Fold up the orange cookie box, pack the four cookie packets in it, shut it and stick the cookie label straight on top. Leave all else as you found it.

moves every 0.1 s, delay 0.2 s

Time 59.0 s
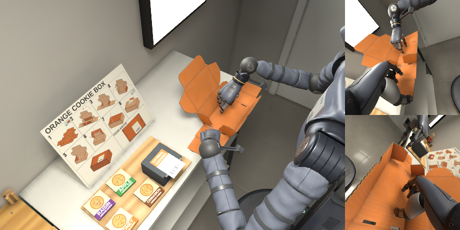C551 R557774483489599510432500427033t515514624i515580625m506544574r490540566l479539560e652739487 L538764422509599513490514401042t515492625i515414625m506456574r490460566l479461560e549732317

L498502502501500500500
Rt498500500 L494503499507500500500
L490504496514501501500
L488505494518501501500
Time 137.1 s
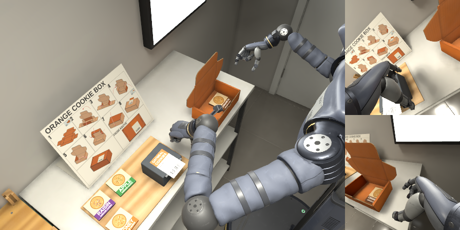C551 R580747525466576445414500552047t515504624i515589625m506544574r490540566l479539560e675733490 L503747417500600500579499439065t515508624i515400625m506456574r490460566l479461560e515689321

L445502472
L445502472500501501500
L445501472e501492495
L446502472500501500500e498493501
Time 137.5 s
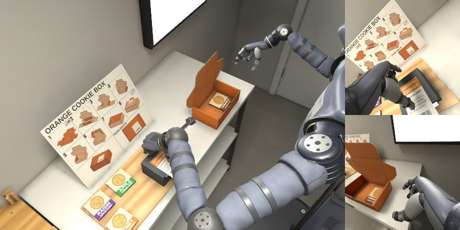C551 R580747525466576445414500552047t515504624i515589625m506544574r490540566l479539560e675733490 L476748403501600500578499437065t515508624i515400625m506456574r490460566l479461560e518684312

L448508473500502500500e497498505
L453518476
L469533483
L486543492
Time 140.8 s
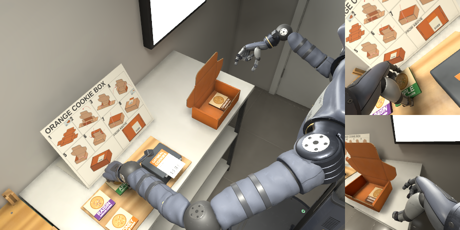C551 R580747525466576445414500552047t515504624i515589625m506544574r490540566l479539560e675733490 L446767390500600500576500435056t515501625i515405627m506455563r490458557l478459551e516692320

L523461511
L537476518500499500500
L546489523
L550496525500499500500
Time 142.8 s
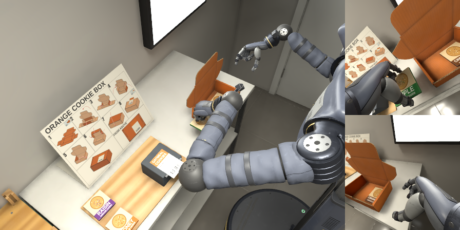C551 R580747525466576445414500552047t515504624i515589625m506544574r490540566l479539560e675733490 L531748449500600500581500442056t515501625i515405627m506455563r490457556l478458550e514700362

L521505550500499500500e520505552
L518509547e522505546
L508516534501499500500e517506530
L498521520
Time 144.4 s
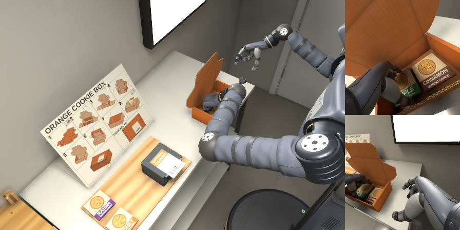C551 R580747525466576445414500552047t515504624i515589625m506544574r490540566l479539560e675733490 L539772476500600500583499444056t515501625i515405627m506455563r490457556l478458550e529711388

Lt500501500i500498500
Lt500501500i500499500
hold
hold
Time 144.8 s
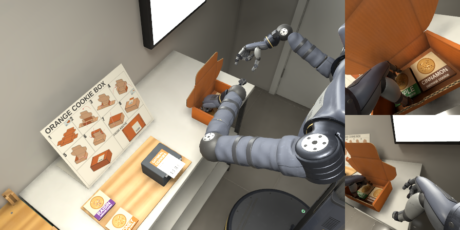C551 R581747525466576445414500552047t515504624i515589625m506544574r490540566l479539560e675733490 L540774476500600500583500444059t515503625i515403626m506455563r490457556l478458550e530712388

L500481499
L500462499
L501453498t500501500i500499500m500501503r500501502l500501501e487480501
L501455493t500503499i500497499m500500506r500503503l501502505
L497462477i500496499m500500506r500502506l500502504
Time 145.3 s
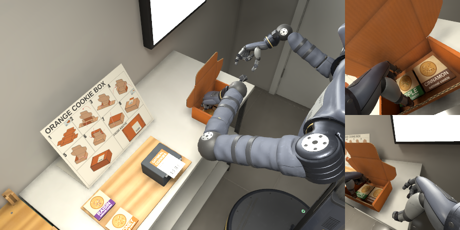C551 R580747525466576445414500552047t515504624i515589625m506544574r490540566l479539560e675733490 L540764476500600500583500444059t515504625i515403626m506455563r490457556l478458550e527707388

L491471460500501500500t500503499m500500506r500501504l501502506
L483483448i500496499m500501505e476491452
L477492442499501500500t500502500m500501504r500500502l501500504e477490443
L474497440499502500500m500500503r500500502l500500502e482491436
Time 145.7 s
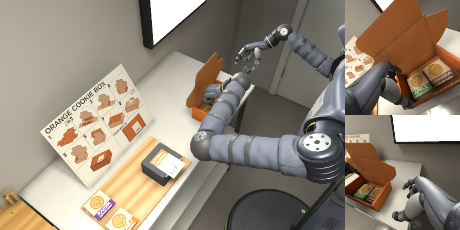C551 R581747525466576444414500552047t515504624i515589625m506544574r490540566l479539560e675733490 L538750467500600500583500444063t515506624i515401626m506456570r490460561l478460555e521703381

L473498442i500499500r500500502l500500502e487490433
L470498444m500500501r500500502e493487432
L466498446500501500500r500500502e498483432
L461499450r500500502e503481435
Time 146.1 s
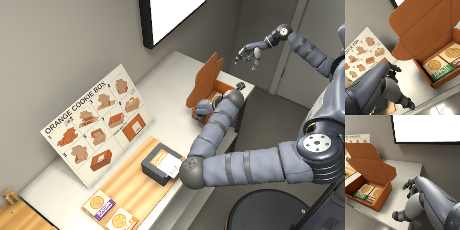C551 R580747525466576445414500552047t515504624i515589625m506544574r490540566l479539560e675733490 L528747442500600500582500442066t515508624i515399625m506456574r490460563l478461559e513699354

L456500454499501500500e508481441
L451500459e511481449
L448501463500501500500e512481458
L447501465500501500500e511482465
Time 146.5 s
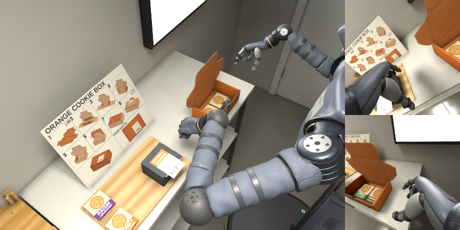C551 R580747525466576445414500552047t515504624i515589625m506544574r490540566l479539560e675733490 L509747418500600500581500441065t515508624i515399625m506456574r490460566l478461560e515690322

L446501465e511485471
L446502465e510488477
L446501465500501500500e508489483
L447501465e506492488
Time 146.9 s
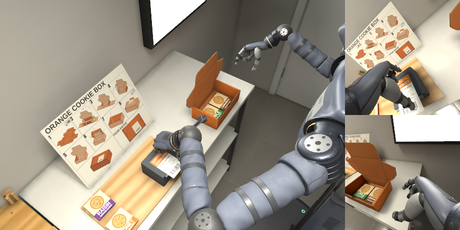C551 R580747525466576445414500552047t515504624i515589625m506544574r490540566l479539560e675733490 L489747405500600499580499440065t515508624i515399625m506456574r490460566l478461560e518684311

L447501465e504494492
L447502465e500495498
L446502465500501501500e498497502
L446501466e495502508
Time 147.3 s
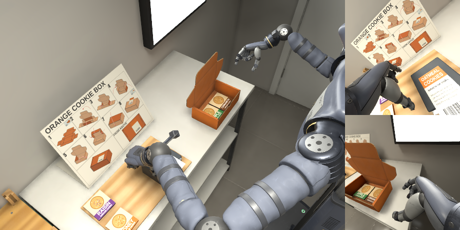C551 R580747525466576445414500552047t515504624i515589625m506544574r490540566l479539560e675733489 L465748390501600500580499439065t515508624i515399625m506456574r490460566l478461560e521680306

L447502466e493505513
L449508466
L453516469499501500500
L469533479
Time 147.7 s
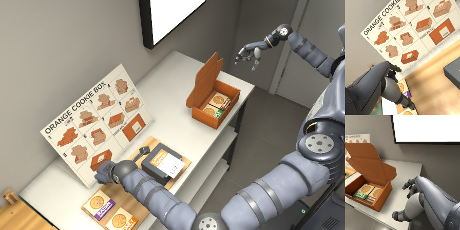C551 R580747525466576445414500552047t515504624i515589625m506544574r490540566l479539560e675733490 L442748375501600500579500439065t515508624i515399625m506456574r490460566l478461560e519681309

L486545490
L497533496
L500512499500500501500
hold
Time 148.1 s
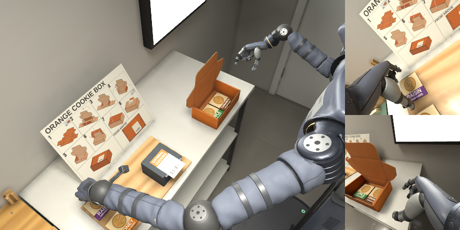C551 R580747525466576445414500552047t515504624i515589625m506544574r490540566l479539560e675733489 L428761366501600500578499438065t515508624i515399625m506456574r490460566l478461560e515689320

hold
hold
hold
L500510500
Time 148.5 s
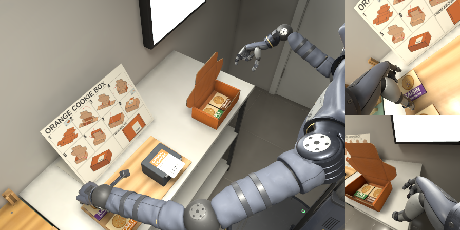C551 R581747525466576445414500552047t515504624i515589625m506544574r490540566l479539560e675733489 L428764366500600500578500438065t515508624i515399625m506456574r490460566l478461560e515691321

L500520500t500499500i500499500
L500522501
L499517501
L500510500
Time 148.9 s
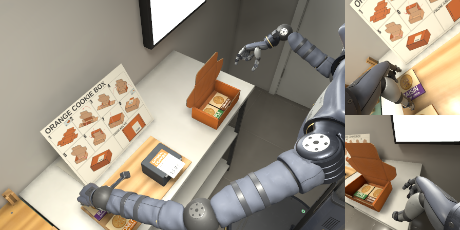C551 R581747525466576445414500552047t515504624i515589625m506544574r490540566l479539560e675733490 L428768366500600500578499438065t515508624i515399625m506456574r490460566l478461560e515693323

hold
hold
Lt500497500i500504500
Lt500495501i500504501m500500499
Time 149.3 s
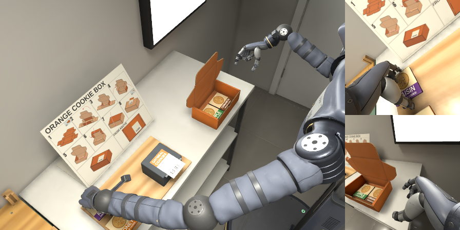C551 R580747525466576445414500552047t515504624i515589625m506544574r490540566l479539560e675733490 L428773366500600500578500438065t515507624i515398625m506456574r490460566l478461560e516696326

Lt500497500i500503500m500500499
Lt500496501i500504501
Lt500493501i500508501m500500497r500500497l501500498
Lt500492501i500508501
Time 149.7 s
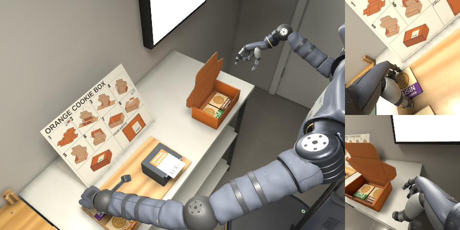C551 R580747525466576445414500552047t515504624i515589625m506544574r490540566l479539560e675733490 L428773366500600500578500438059t515503625i515403626m506456574r490460566l478461560e516696326

Lm500500497r500500497l501499497
Lt500493501m500500497r500500497l501500497
Li500507501m500500497r500500497
Lm500500497r500500497l500500498
Lm500500497r500500497l500500498
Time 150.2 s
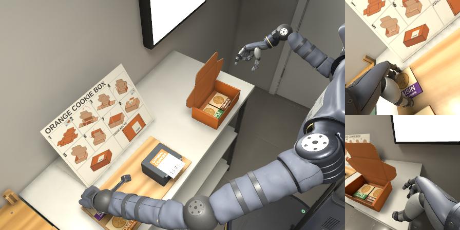C551 R580747525466576445414500552047t515504624i515589625m506544574r490540566l479539560e675733490 L428772366500600500578500438055t515501625i515405626m506456570r490460562l479460557e516696326

hold
Li501507501m500500497r500499497l500499498
hold
hold
L500478500m500499498r499499499l500499498
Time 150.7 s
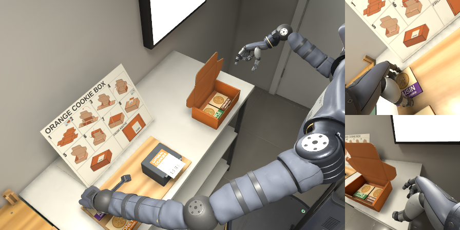C551 R580747525466576445414500552047t515504624i515589625m506544574r490540566l479539560e675733490 L428772366500600500578500438055t515501625i515405626m506456565r490460558l479460553e516696326

L500455501e499472478
L503444502
L510448506r500498499l500499499
L523461515500499500500
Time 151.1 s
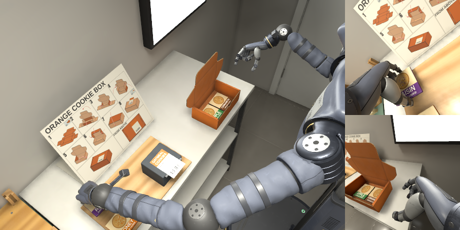C551 R580747525466576445414500552047t515504624i515589625m506544574r490540566l479539560e675733490 L428758366500600500579500438055t515501625i515406626m506455563r490459557l478459551e515687319

L536477524
L545490529
L547496531
L548500532
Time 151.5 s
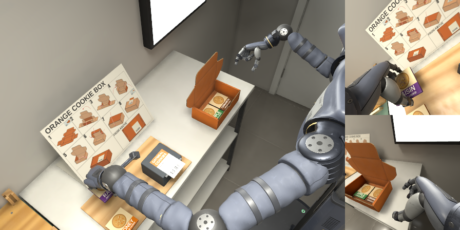C551 R580747525466576445414500552047t515504624i515589625m506544574r490540566l479539560e675733490 L442746375500600499579500439055t515501625i515406626m506455563r490457556l478458550e519680308

L548500532501499499500e503498495
L548500531e501498498
L547499531e499501502
L547500531e497504506
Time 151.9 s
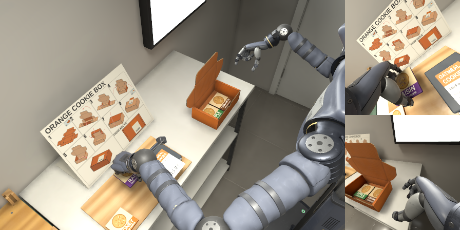C551 R580747525466576445414500552047t515504624i515589625m506544574r490540566l479539560e675733490 L460746387500600500580500439055t515501625i515406626m506455563r490457556l478458550e521679306

L547500531500499499500t501493501i499507501
L547500531
L548500531500499500500
L548500531
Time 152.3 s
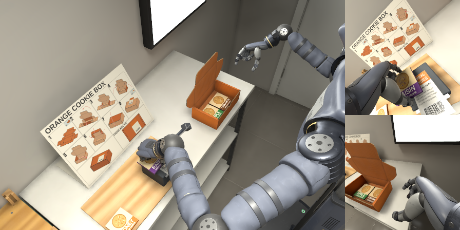C551 R580747525466576445414500552047t515504624i515589625m506544574r490540566l479539560e675733490 L480746400500600500580500440055t515501625i515406626m506455563r490457556l478458550e520681308

L547500531e489511526
L547500531e488511532
L546500533500499499500
L544501535
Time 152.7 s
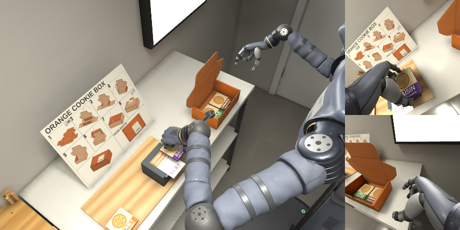C551 R580747525466576445414500552047t515504624i515589625m506544574r490540566l479539560e675733490 L501746413500600500581500441055t515501625i514406626m506455563r490457556l478458550e516686316

L541501538
L538501541e495516555
L535501544500499500500e498514559
L531502547e503513562
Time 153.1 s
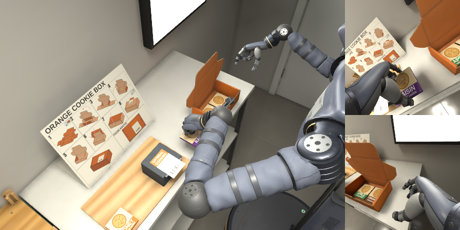C551 R580747525466576445414500552047t515504624i515589625m506544574r490540566l479539560e675733490 L521747431500600500581499442055t515501625i514406626m506455563r490457556l478458550e512695341

L528503549t499493500i501507501e507511560
L526502550e511509558
L525502550e515507556
L525502550500499500500e519506554
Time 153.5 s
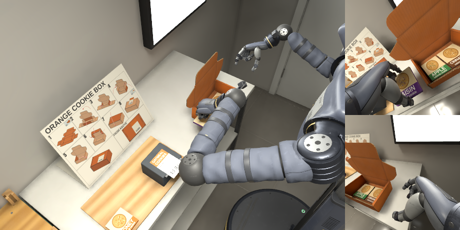C551 R580747525466576445414500552047t515504624i515589625m506544574r490540566l479539560e675733490 L532748449500600499582499442055t515501625i515406626m506455563r490457556l478458550e513699360

L525503550e523504552
L526503550e526502550
L525503549e528500547
L524504549501499500500e531500544
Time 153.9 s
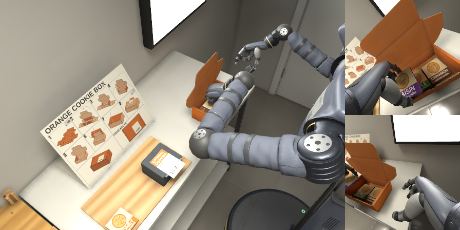C551 R580747525466576445414500552047t515504624i515589625m506544574r490540566l479539560e675733490 L545749473500600499582499443055t514501625i515406626m506455563r490457556l478458550e524701389

L520507547e533500540
L509516534e525502526
L498522519
L495516507
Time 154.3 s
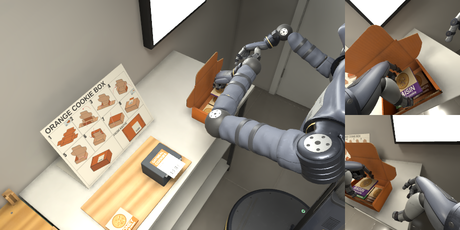C551 R581747525466576445414500552047t515504624i515589625m506544574r490540566l479539560e675733490 L553751491500600499583499444055t514501625i515406626m506455563r490457556l478458550e535701403

hold
L499500499
hold
L500502500
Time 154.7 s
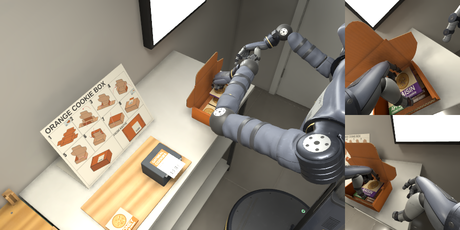C551 R580747525466576445414500552047t515504624i515589625m506544574r490540566l479539560e675733490 L551757494500600499583499444055t514501625i515406626m506455563r490457556l478458550e539703407

L500512500
L500522499
L501526499
L500524499
